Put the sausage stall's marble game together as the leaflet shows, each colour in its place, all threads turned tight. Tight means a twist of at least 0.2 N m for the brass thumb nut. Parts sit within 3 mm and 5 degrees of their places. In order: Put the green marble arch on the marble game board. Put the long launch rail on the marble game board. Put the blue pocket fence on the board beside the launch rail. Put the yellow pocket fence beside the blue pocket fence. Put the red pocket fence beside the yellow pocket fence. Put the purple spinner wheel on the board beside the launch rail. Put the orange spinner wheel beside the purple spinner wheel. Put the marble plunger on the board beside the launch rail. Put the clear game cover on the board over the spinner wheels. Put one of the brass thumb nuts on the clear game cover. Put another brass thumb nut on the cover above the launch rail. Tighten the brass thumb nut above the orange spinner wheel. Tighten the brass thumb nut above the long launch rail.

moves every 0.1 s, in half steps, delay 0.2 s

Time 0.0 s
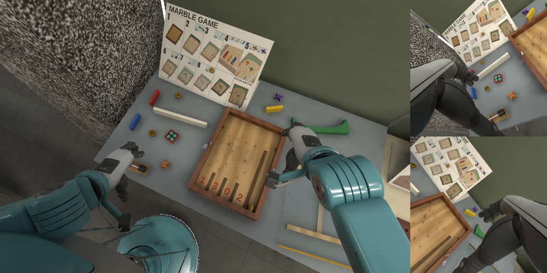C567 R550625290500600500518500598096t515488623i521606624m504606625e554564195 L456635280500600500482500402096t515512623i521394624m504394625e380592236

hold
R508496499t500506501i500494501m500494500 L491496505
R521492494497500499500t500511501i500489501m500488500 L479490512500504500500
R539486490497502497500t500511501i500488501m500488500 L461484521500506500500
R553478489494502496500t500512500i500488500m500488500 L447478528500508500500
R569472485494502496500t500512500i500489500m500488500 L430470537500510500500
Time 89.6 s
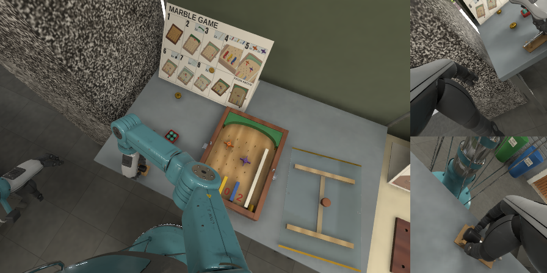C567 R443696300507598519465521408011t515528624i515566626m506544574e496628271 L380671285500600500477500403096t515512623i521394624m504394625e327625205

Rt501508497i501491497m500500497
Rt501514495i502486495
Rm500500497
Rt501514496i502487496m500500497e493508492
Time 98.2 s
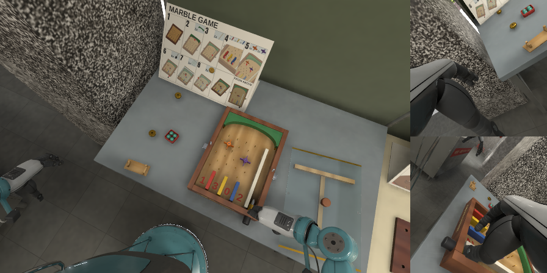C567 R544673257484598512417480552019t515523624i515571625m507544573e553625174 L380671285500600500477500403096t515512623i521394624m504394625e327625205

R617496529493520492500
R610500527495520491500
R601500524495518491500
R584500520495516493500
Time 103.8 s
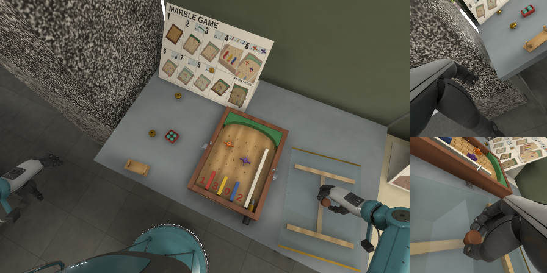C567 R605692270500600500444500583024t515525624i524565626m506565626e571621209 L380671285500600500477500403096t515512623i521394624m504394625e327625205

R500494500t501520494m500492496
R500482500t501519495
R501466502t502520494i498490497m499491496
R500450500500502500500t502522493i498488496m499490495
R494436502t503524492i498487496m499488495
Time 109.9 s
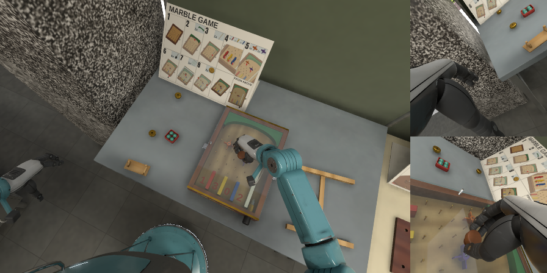C567 R534683310496600500456498590023t515526625i525564626m506565625e565629220 L380671285500600500477500403096t515512623i521394624m504394625e327625205

R500482500t500492499i500510499m500509499
R496466501500498500500i499510499m500511499
R475458507500492500500i499507500m501507500
R446460516499486498500t500498500
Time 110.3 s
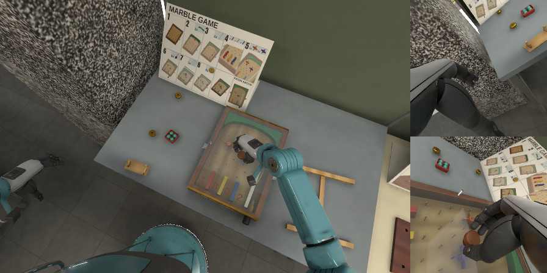C567 R534682309496600500456498590029t515524625i525568626m506569625e565628219 L380671285500600500477500403096t515512623i521394624m504394625e327625205

R414470528499480498500
R391484534500474500500m500499500
R378494539500472500500e436538575
R374498539502472499500
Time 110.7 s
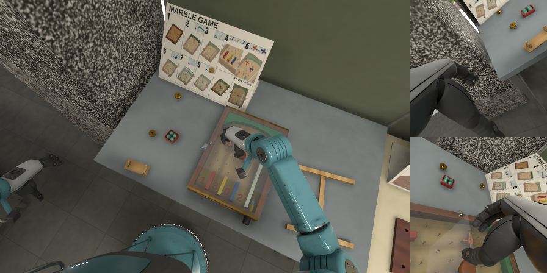C567 R521674314497600499446499584042t515518624i524576626m506576625e564628226 L380671285500600500477500403096t515512623i521394624m504394625e327625205

R372500539502472499500
R372500539501472497500
R372500539501472497500
R372498539502472499500
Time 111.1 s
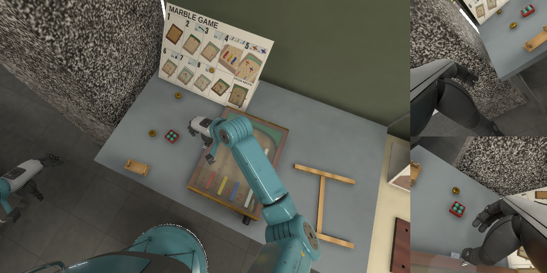C567 R495674322498600499429500571042t515518624i524575626m506575625e550635243 L380671285500600500477500403096t515512623i521394624m504394625e327625205

R372500539503472501500
R374504539502472499500
R383520535502474499500
R399538531502476499500
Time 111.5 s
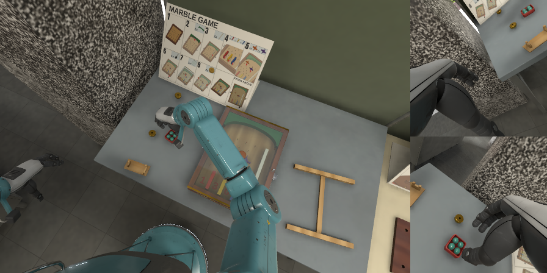C567 R468674331499600499416500555042t515518624i524575626m506575625e531635260 L380671285500600500477500403096t515512623i521394624m504394625e327625205

R431558521503480501500
R464566511503484501500
R488558502
R498540501500496500500
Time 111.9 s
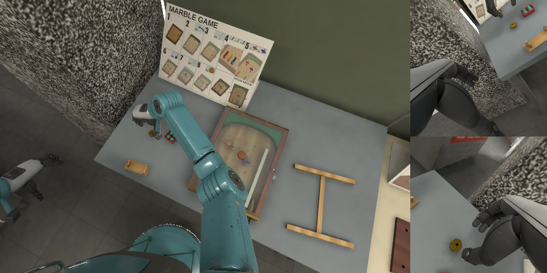C567 R449683337500600500408500540042t515518624i524575626m506575625e511631270 L380671285500600500477500403096t515512623i521394624m504394625e327625205

R502522499
hold
hold
hold
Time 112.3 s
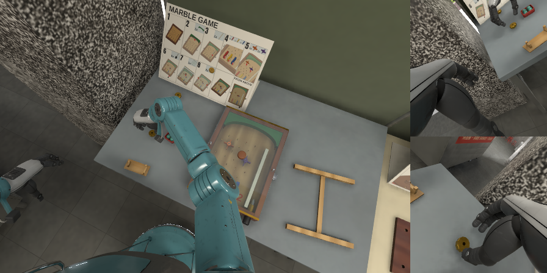C567 R448690337500600500407500537042t515518624i524575626m506575625e506630270 L380671285500600500477500403096t515512623i521394624m504394625e327625205

hold
R500512500t500502500i500498500m500498500
R501524502500502500500t500504500i500497500
R503532501t500502500i500498500
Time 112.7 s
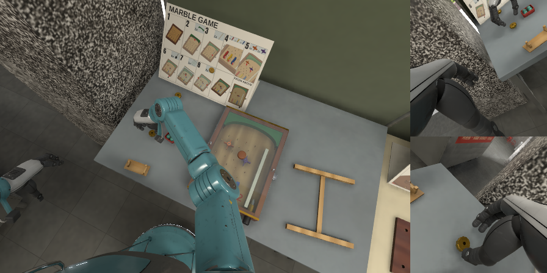C567 R449690337500600500407500537042t515518624i524575626m506575625e506630270 L380671285500600500477500403096t515512623i521394624m504394625e327625205

R503536501t500505500i500497500m500498500
R500532500t500499500i500500499m500500501
R500522500t500499500
R500512500i500501500
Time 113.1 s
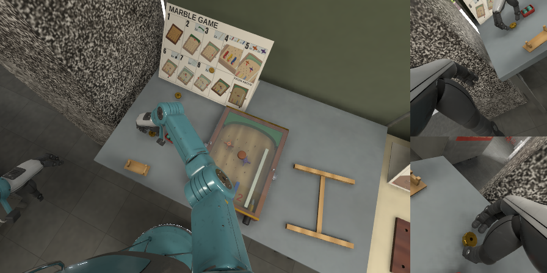C567 R449697337500600499407500538035t515522624i524572626m506573625e504630270 L380671285500600500477500403096t515512623i521394624m504394625e327625205

hold
Rm500500499
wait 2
Rt500505500i500495500m500495500
Rm500496500
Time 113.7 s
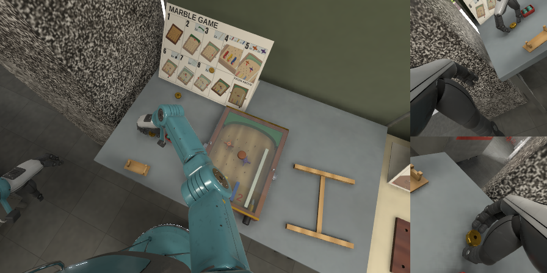C567 R449699337500600500407500538037t515520624i524573625m506573625e502630270 L380671285500600500477500403096t515512623i521394624m504394625e327625205

Ri500495500m500496500
Rt500504500i500495500m500495500
Rt500504500i500495500
Rt500504500i500495500m500496500
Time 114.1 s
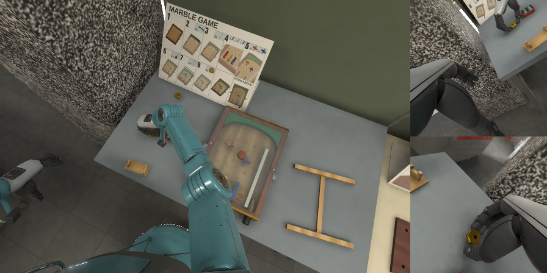C567 R449699337500600500407500538028t515525624i524568626m506569625e502630270 L380671285500600500477500403096t515512623i521394624m504394625e327625205

Rt500499500i500494500m500495500
Ri500499500
Rm500495500
Rt500502500i500497499m500500499
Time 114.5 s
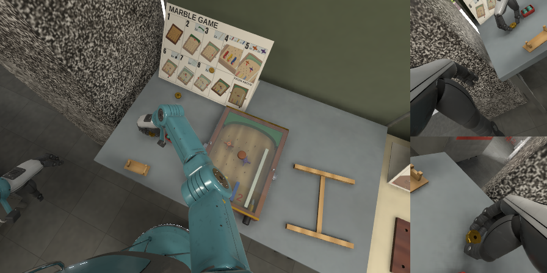C567 R449699337500600500407500538022t515527625i524564626m506565625e502630270 L380671285500600500477500403096t515512623i521394624m504394625e327625205

Rt501510498i499494498m500498498
Rt501515497i499491498m500496498
R500490500t501513497i499493498
R500474500501500502500t501513497i499492498m500495499
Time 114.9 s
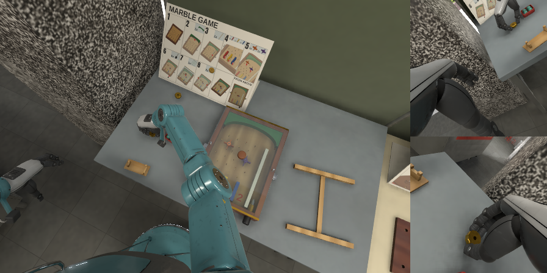C567 R449699337500600500407500538021t515525625i524562626m506563625e502630270 L380671285500600500477500403096t515512623i521394624m504394625e327625205

R500452500
R502432499
R520420497500502500500t501514496
R551418487t501515496m500494498
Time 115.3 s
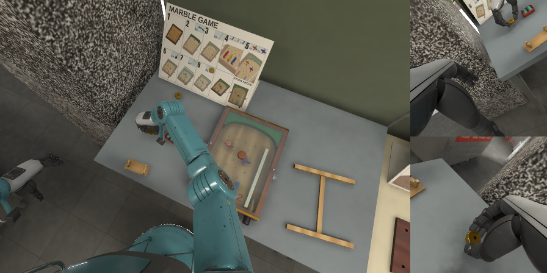C567 R449692337500600500407500538019t515527624i524562626m506562625e505631270 L380671285500600500477500403096t515512623i521394624m504394625e327625205

R586436479500502500500t501517495i498490497m499493497
R613466471500502500500t501518495
R627488470498504501500m499492497
R629498469
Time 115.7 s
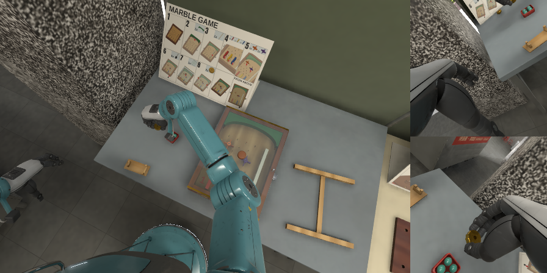C567 R462677334500600501408499539019t515528624i524562626m506562625e519632267 L380671285500600500477500403096t515512623i521394624m504394625e327625205

R627500468498502501500
R621502470
R607504473499502498500
R590508479499502498500
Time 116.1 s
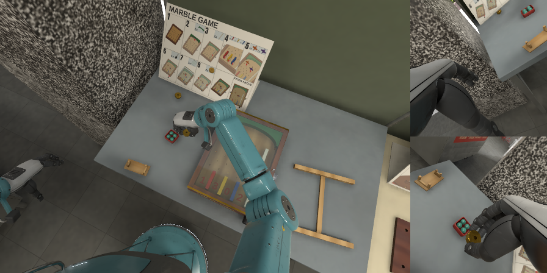C567 R488676327499600501409499541018t515528624i524562626m506562625e539633257 L380671285500600500477500403096t515512623i521394624m504394625e327625205

R567514484
R541520491
R519518495
R507510497
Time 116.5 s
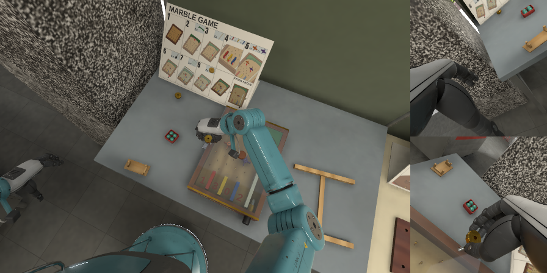C567 R505679323500600501409499542018t515528624i524562626m506562625e551631248 L380671285500600500477500403096t515512623i521394624m504394625e327625205

hold
hold
hold
R500502500503502501500
R500506500508502504500
